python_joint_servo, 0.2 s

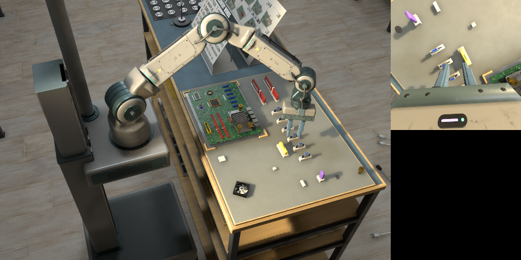R joints -12 56 -44 80 26 59 83, 628 -185 104, -10 -20 -98, -91 42 1, 28. Torso joints 542. Base. Camera -25 -1017 1257, 20 63 -75, 95 -32 -1
arm.servo_j([-0.209, 0.970, -0.768, 1.390, 0.457, 1.036, 1.450])
arm.gripper.move(0.028)
torso.move(0.542)
base.move(0.000, 0.000, 0.000)

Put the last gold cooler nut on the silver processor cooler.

arm.servo_j([-0.111, 1.046, -0.720, 1.207, 0.344, 0.964, 1.156])
